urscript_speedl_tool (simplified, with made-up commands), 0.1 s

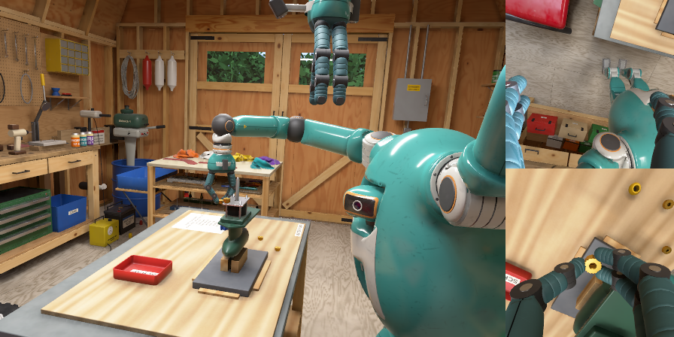R -89 301 1140, -1 100 -1, 94 1 35, 8, tips 0 -12 145, 12 13 146, -12 13 147. L 99 -19 542, 0 100 0, 4 0 100, 126, tips 0 75 145, 12 -74 147, -12 -74 147. Base. Camera 485, 1 17 99, 100 -5 0

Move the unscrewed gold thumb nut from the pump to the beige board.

right: speedl(in_tool([0.102, -0.018, 0.213, 0.00, 0.00, 1.27]), a=5)
right: rq_move(255)
right: set_thumb([0.000, 0.000, 0.000])
right: set_index([0.000, 0.000, 0.000])
right: set_middle([0.000, 0.000, 0.000])
left: speedl(in_tool([0.000, 0.000, 0.000, 0.00, 0.00, 0.00]), a=5)
left: rq_move(0)
left: set_thumb([0.000, 0.000, 0.000])
left: set_index([0.000, 0.000, 0.000])
left: set_middle([0.000, 0.000, 0.000])
set_base([0.000, 0.000, 0.00])
